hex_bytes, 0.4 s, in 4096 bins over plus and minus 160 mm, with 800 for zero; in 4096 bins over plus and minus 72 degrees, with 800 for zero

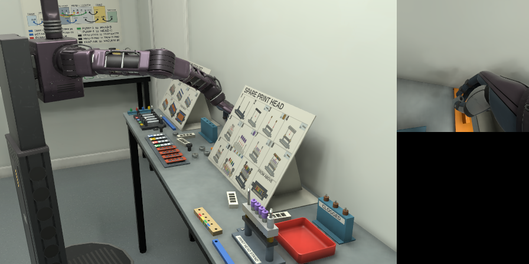R 121 488 1461, 0 100 0, 97 0 -23, 6, tips 13 29 104, 20 49 105, 5 47 105, -8 34 52, -17 33 47. Base. Camera 559, -1 33 95, 100 3 0

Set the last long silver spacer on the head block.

69C74142F80380D4B3FFF7FA8048038008008008008008008027FE7E47F98077E6800800800
